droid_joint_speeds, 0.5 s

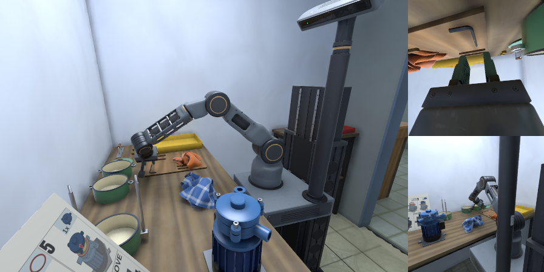R joints 6 42 80 -49 66 -69, 592 -185 67, -4 -69 -72, 100 -5 -1, 30. Torso joints 377. Base. Camera 510 679 445, -21 -93 -30, -97 23 -2

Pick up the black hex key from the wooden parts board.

[0.00, 0.08, -0.05, -0.02, 0.03, 0.06, 0.68, 0.000, 0.000, 0.000, 0.000]
